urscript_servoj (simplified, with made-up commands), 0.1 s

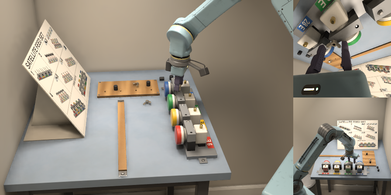R joints 17 39 21 100 -31 48 -17, 591 -21 100, 5 2 -100, -30 95 0, 40. Torso joints 512. Base. Camera -3 929 692, 53 -69 -49, -80 -61 -1
servoj([0.3000, 0.6744, 0.3671, 1.7532, -0.5346, 0.8417, -0.3049])
rq_move(115)
set_torso([0.512])
set_base([0.000, 0.000, 0.0000])

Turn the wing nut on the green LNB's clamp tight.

servoj([0.2482, 0.7186, 0.3249, 1.6453, -0.5417, 0.9575, -0.3171])
set_base([0.000, 0.000, 0.0002])
